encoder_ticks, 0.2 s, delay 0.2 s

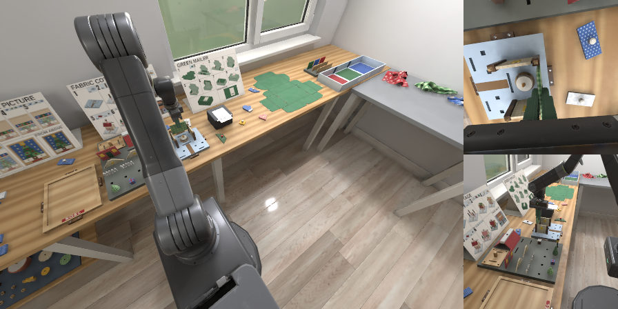R joints 10 50 76 0 55 -97, 602 -159 96, 0 0 -100, 100 -5 0, 4. Torso joints 433. Base. Camera -105 -41 706, 51 -33 -80, -54 -84 0
2159,2613,2909,2050,2671,946,4,433,0,0,2048

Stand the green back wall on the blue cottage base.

2158,2635,2917,2048,2638,913,0,433,0,0,2048
